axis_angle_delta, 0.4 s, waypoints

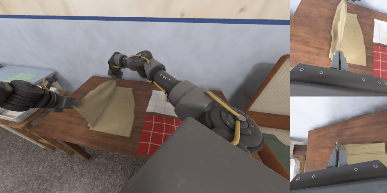R 841 -372 253, 62 -16 -77, -62 -70 -35, 6. L 594 -31 357, 34 -48 -81, -82 -58 0, 3. Base. Head -43 43. Camera 111 -56 722, 54 -50 -68, -68 -73 0

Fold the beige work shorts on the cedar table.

right position: -1.5 -1.1 -1.9; rotation: 0.60 0.78 -0.20 0.5; gripper: 0.4
left position: -3.2 -2.2 -3.8; rotation: 0.68 0.74 0.00 0.5; gripper: 0.5
base: 0.0 0.0 0.0
head: 0.2 0.0
